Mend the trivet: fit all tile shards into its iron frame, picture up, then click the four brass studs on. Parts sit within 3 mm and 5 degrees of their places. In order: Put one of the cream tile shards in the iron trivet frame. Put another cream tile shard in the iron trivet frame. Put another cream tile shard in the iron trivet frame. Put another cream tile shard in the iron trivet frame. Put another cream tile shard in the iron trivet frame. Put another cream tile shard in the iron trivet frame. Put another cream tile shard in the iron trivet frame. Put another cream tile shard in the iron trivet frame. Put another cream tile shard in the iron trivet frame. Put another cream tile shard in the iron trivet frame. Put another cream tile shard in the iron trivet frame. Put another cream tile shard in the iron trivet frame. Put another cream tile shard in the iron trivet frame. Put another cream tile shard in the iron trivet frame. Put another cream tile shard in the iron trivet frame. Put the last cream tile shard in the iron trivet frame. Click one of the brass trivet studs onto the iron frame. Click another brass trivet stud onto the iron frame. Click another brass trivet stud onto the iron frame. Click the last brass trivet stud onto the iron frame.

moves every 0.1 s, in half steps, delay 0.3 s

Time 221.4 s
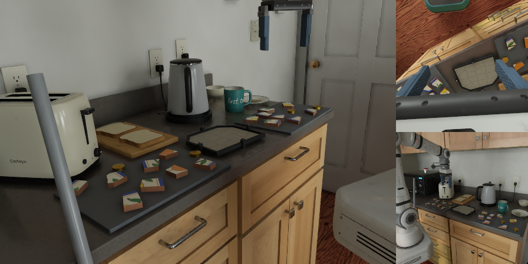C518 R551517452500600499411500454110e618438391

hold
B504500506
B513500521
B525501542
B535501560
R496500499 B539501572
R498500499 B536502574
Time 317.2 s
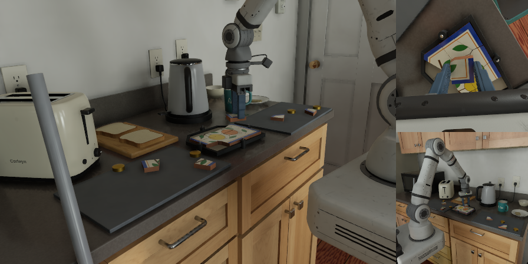C518 R524570486500600500535500406039e572448437

R474516461499478501500
hold
R498502496500498500500
R500500500
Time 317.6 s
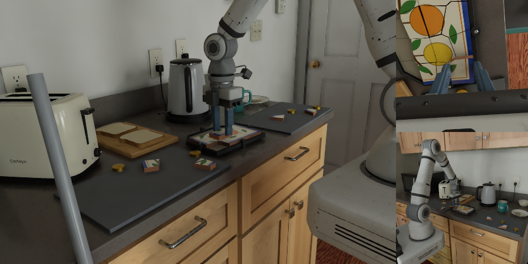C518 R513576468501600500565499424039e566449433

hold
hold
R500506500
R500514500
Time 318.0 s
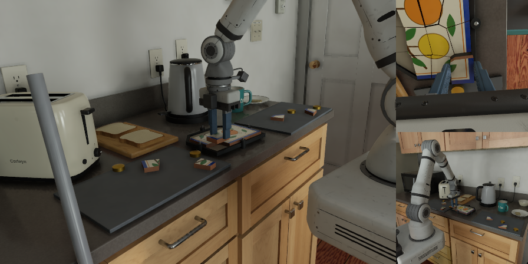C518 R512576467500600500567499426039e566449433

R500518500
R500516500
R501512501
R500510503
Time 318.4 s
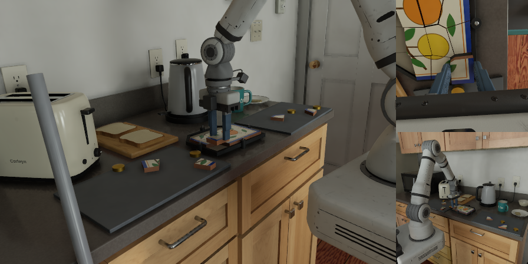C518 R512578467501600500567499426039e564450434

R500508503
R499506501
hold
hold
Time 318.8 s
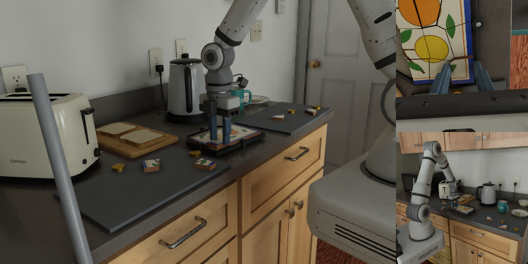C518 R512581468501600500567499426039e563451435

hold
R501500499500500500510
R501500499500500500504
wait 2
R500494500
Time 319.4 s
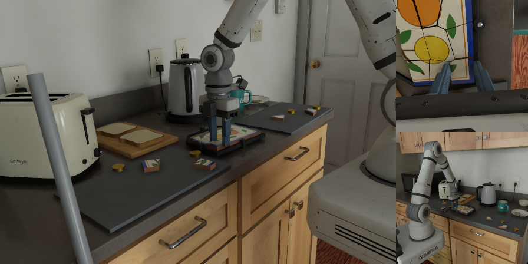C518 R512582468501600500567499426039e563451435

R500486500
R496472499
R490452493500504500500
R468448481500512500515
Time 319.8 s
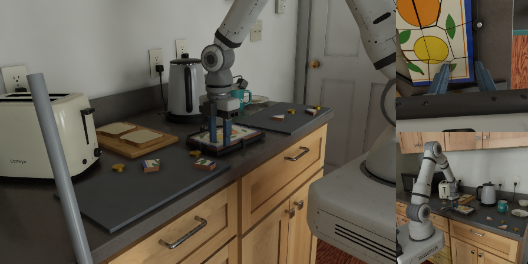C518 R512581468501600500567499426043e563451434

R440460462500522500500
R414480445500530500500
R400494437500534500500
R394504434499536501500
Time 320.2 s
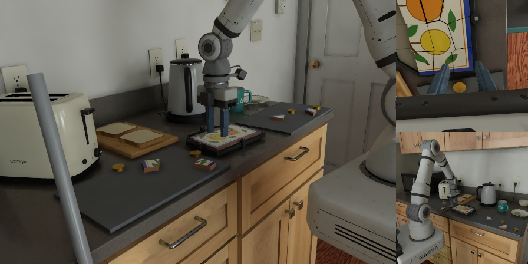C518 R508572465500600500563500422048e565449430

R392514433499538501500
R397522434499538501500
R404526438500534500500
R424524452500526500500
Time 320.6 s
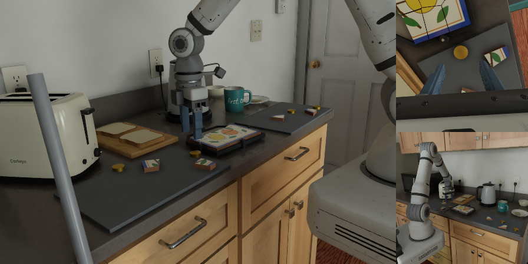C518 R488571453500600500542500409058e553454426

R451518470499518501500
R479508488
hold
R499500499
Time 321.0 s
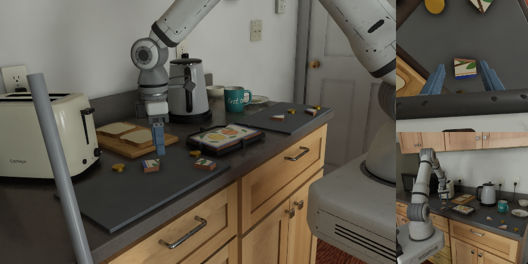C518 R470576441501600500521500402058e541462423

hold
hold
R501512501
R501524501
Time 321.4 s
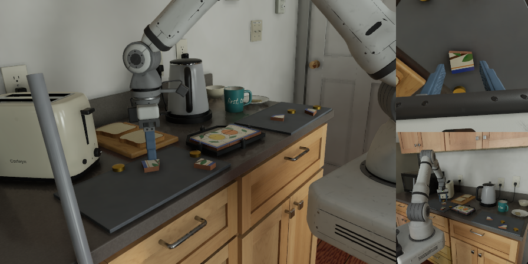C518 R468577440500600499519499402058e541462423

R500532500
R500530500
R501522499
R500514500501500501481
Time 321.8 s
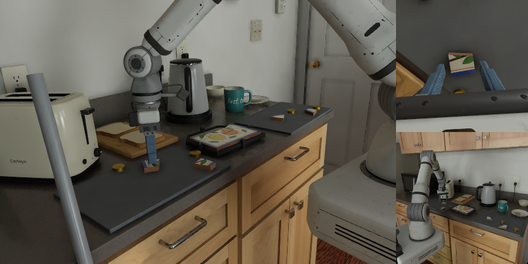C518 R468581441500600499519499402058e539464423

hold
hold
hold
hold
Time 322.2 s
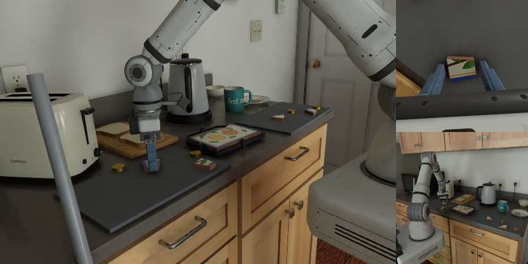C518 R468584440500600500519500402055e538465424

hold
R500498500
R500488500500500500493
R501474501500502500504
R506448508500506500500
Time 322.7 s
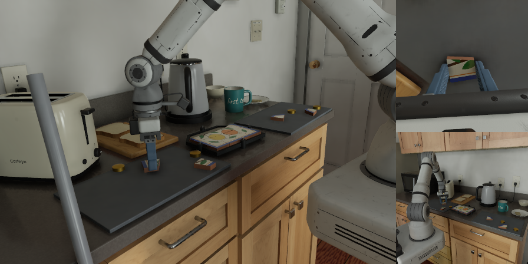C518 R468584440500600500519500402044e538465424

R515432519499512499500
R531436546500526500500
R547460573500542500500
R560482596500556500500
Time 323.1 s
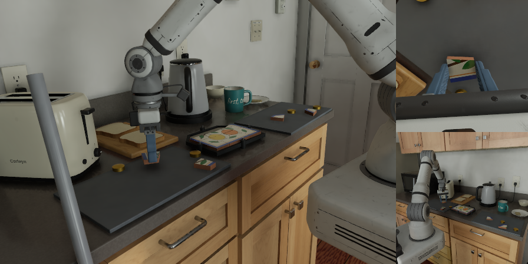C518 R469575442500600500515500401044e542461424

R565494606499562499500
R567500609501564499500
R569504607501564499500
R569512607501564499500
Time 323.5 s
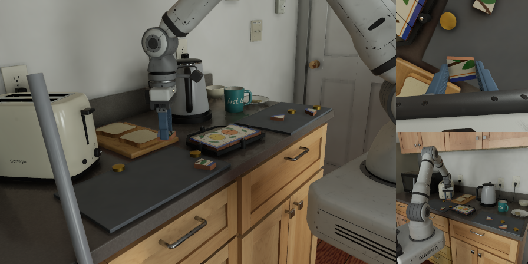C518 R480570460500600499479499402044e551457430

R569518607500564500500
R564528600500558500500
R556530589501552499500
R538524561501536499500
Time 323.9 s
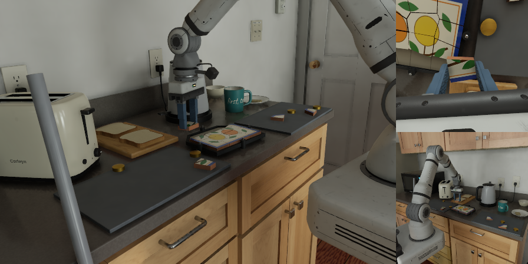C518 R494572482500600499438499421044e556457440

R521514534501520499500
R509506511501508501500
hold
R500498500
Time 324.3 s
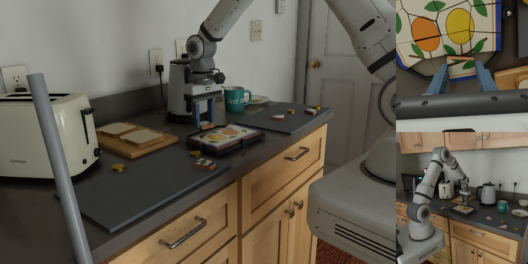C518 R503577495501600499419500441044e558459448

hold
hold
hold
R500506500
R499514501
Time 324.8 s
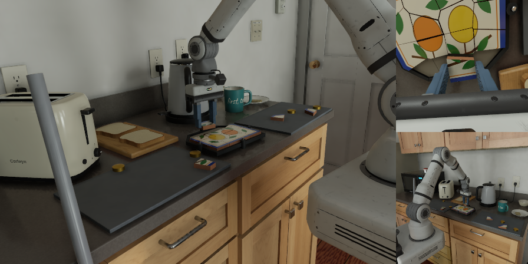C518 R503577496500600500419500442044e558459448

R500518500
R500516500
R501512499
R501510499
R501508499
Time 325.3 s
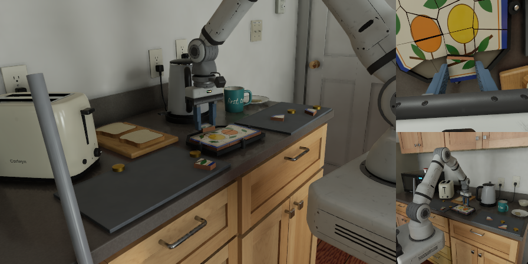C518 R503580496500600500419500442044e557460449

R500508500
R500508500
R500506500
R500504500
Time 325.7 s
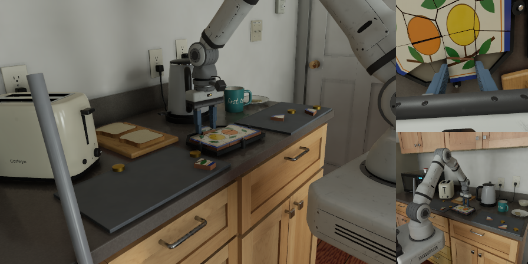C518 R503582496500600500419500442044e556461450

hold
hold
R500500500500500500510
R500500500500500500504
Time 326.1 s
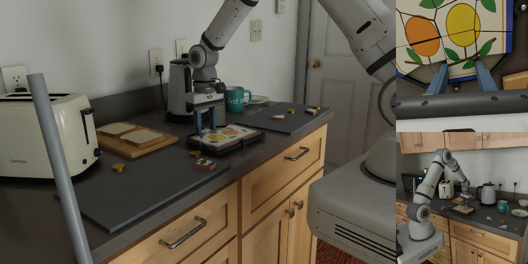C518 R503583496500600500419500442044e555462450

hold
hold
R500498500
R500488500
R503474500
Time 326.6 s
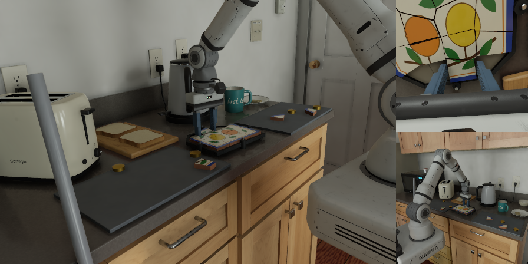C518 R503583496500600500419500442048e555462450

R510450504
R523434511500502500504
R552440527500504500500
R584460542500506500500
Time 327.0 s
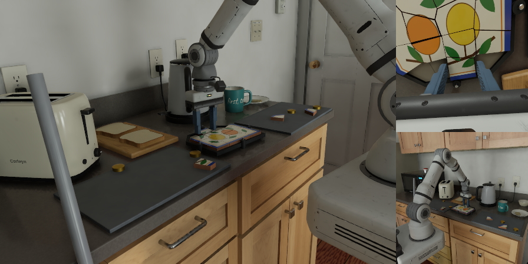C518 R503580496500600500419500442048e558459449

R610482556499510499500
R619494561500510500500
R622500564501510499500
R623500562501510499500
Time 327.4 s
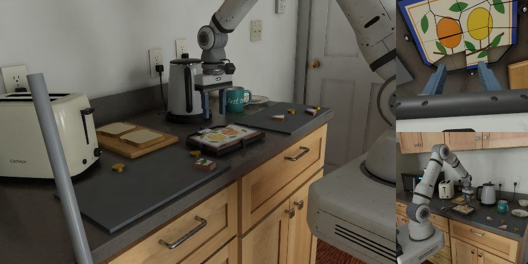C518 R516569502499600500417499445052e568454448

R624500564500510497500
R624500564499510499500
R622500564500510500500
R622500564501512499500
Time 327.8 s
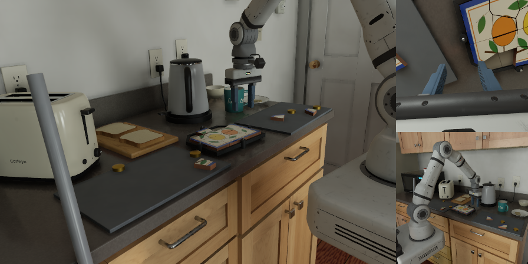C518 R541569515500600500413499451052e579452453

R623500562501512499500
R624502564501510499500
R623512565501510499500
R622522564500510497500
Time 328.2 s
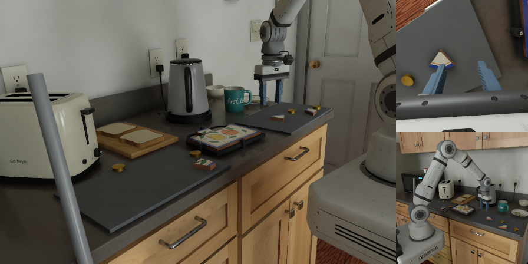C518 R566569528500600500409499458052e589453458

R613530558499510499500
R600532552500508500500
R570526537501506499500
R539516520
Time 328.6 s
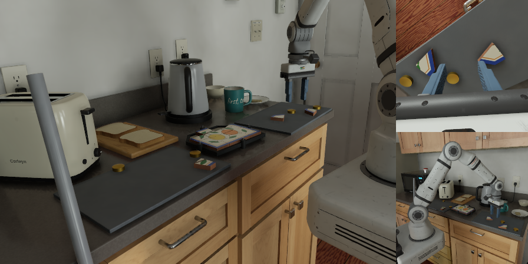C518 R591572540500600499407500464052e599458468

R513506510501502499500
hold
R500500500
hold
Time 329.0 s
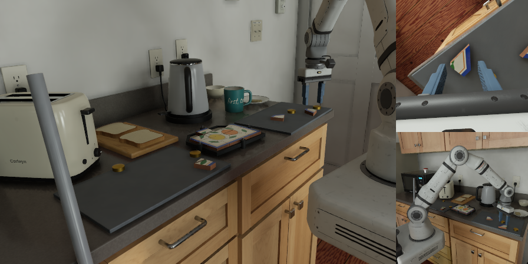C518 R604577547500600499405500468052e604462473

hold
hold
R500510500
R499522499
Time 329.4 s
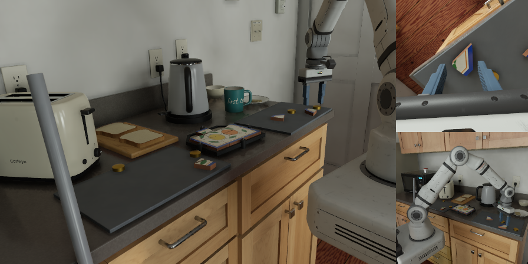C518 R604577547500600500405500468052e604462473

R499530499
R500528500
R500520500
R500512500500500500481
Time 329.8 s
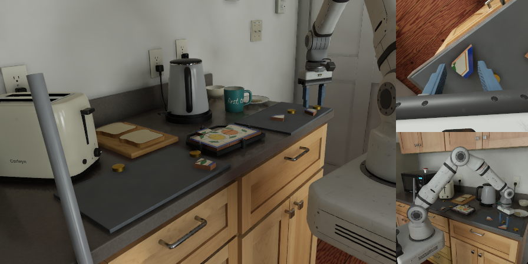C518 R603581547500600500405500468052e604463474

hold
hold
hold
hold
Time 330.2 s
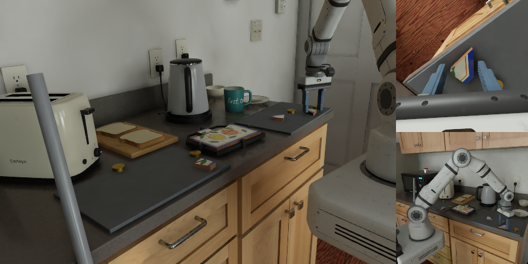C518 R603584547500600499405500468050e604464476

hold
R500498500
R500488500500500500493
R500474500500500500504
R493450496
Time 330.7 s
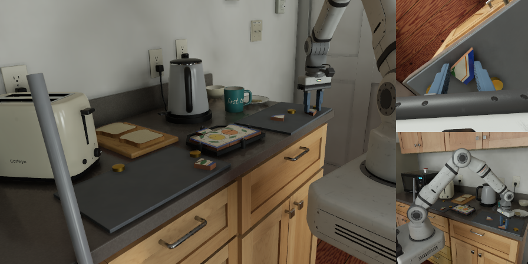C518 R603584547500600499405500468039e604464476

R479432488500502500500
R448436470500504500500
R420458454500508500500
R397482443500510500500
